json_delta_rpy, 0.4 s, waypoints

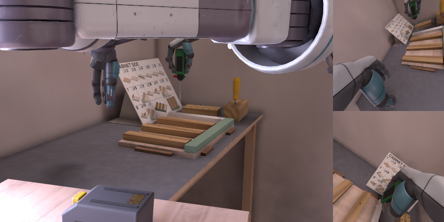R 738 -263 1101, 1 -4 -100, 95 30 0, 37, tips 22 28 153, 30 84 154, 6 88 154. L 532 278 1064, 0 0 -100, -91 40 0, 60, tips 21 -18 154, 29 -98 155, 6 -98 154. Base. Camera -310 905 1259, 68 -70 -21, -72 -69 0

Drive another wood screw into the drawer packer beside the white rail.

{"right": {"position": {"x": -16.2, "y": 57.2, "z": -20.3}, "rotation": {"roll": 0.1, "pitch": 0.3, "yaw": 0.1}, "grip": 0.19, "thumb": {"thumb_x": 2.2, "thumb_y": 33.2, "thumb_z": -10.0}, "index": {"index_x": -0.4, "index_y": -22.4, "index_z": -7.6}, "middle": {"middle_x": 0.4, "middle_y": -12.4, "middle_z": -4.0}}, "left": {"position": {"x": -0.5, "y": 0.2, "z": -0.7}, "thumb": {"thumb_x": 0.6, "thumb_y": -0.2, "thumb_z": 0.3}, "index": {"index_x": 0.0, "index_y": 0.2, "index_z": 0.0}, "middle": {"middle_x": 0.0, "middle_y": 0.2, "middle_z": 0.0}}, "base": {"forward": -0.1, "left": -0.1, "turn_left": 0.0}}
